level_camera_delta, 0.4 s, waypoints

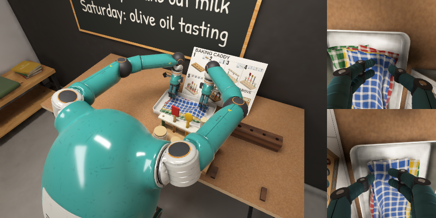R 233 768 793, -4 100 -8, -47 -9 -88, 26, tips 0 -22 145, 12 21 146, -12 21 146. L 66 775 889, -5 100 -7, 47 8 88, 26, tips 0 22 146, 12 -21 147, -12 -21 147. Base. Camera 828, 0 71 70, 100 0 0

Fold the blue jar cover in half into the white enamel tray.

R505493510507500496502t500498500i500502500m500502500 L505491509506500496502t500502500i500498500m500498500 B500500500
